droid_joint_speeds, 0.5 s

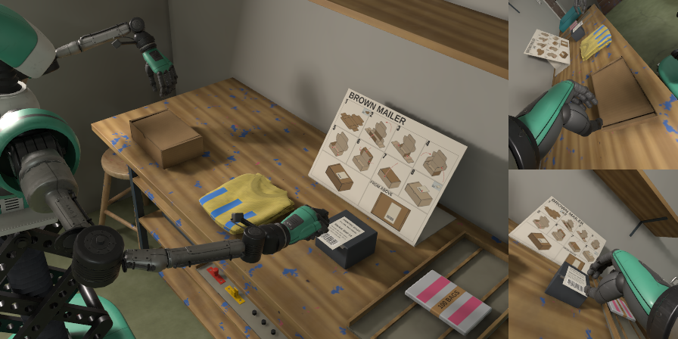R joints 5 75 -7 81 165 -11 -90, 591 -535 134, 66 6 -75, 75 5 66, 21, tips 15 29 124, 24 65 126, 7 65 125, -10 40 66, -21 39 60. L joints 71 55 -50 77 103 -85 -60, 549 289 167, 0 0 -100, -23 97 0, 30, tips 15 -24 124, 21 -69 125, 4 -70 125, -12 -70 121, -28 -72 109. Torso joints 246. Base. Camera -102 -1348 1060, 44 69 -58, 85 -53 0

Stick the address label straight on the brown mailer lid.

[0.22, -1.27, 0.74, -0.52, -0.44, -0.75, -0.87, 0.78, 0.000, 0.000, 0.000, 0.000, 0.000, 0.000, 0.000, 0.000, 0.000, 0.000, 0.000, 0.000, 0.000, 0.000, 0.000, 0.00, 0.00, 0.00, 0.00, 0.00, 0.00, 0.00, 0.69, 0.000, 0.000, 0.000, 0.000, 0.000, 0.000, 0.000, 0.000, 0.000, 0.000, 0.000, 0.000, 0.000, 0.000, 0.000, 0.001, 0.000, 0.000, 0.000]
